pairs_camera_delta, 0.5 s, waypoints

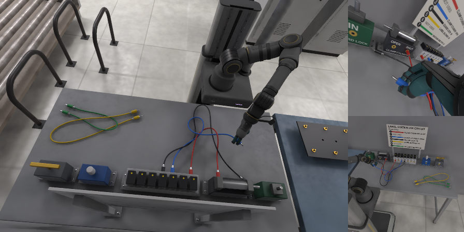R 299 116 842, -2 60 80, -72 55 -42, 10, tips 12 29 104, 20 51 105, 5 51 105. Base. Camera 825, 11 -51 -85

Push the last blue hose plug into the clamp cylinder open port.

position x=-7 y=+22 z=-50 rotation rx=-2.9 ry=+12.9 rz=+21.6 grip=-10 thumb thumb_x=+3 thumb_y=+17 thumb_z=-6 index index_x=-2 index_y=-9 index_z=-3 middle middle_x=+0 middle_y=-9 middle_z=-4 | base forward=+0 left=+1 turn_left=+0.0
